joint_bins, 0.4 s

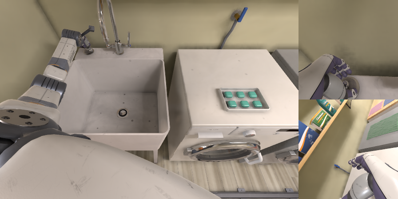R joints 55 50 -18 142 -138 92 -40, 503 -189 746, 68 71 -16, 68 -70 -21, 96, tips 15 -12 123, 21 106 124, 4 106 125, -13 107 122, -28 104 102. L joints 34 48 -2 49 25 -44 40, 625 718 338, 35 1 -94, -52 -83 -20, 36, tips 15 -21 124, 21 -73 126, 4 -72 126, -13 -73 122, -28 -74 109. Torso joints 722. Base. Camera 114 32 872, 50 26 -83, 45 -89 0

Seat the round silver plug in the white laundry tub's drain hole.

128 128 128 128 128 128 128 255 128 128 128 128 128 128 128 128 128 128 128 128 128 128 128 122 131 131 132 132 128 127 95 128 128 128 128 128 128 128 128 128 128 128 128 128 128 128 128 128 128 128
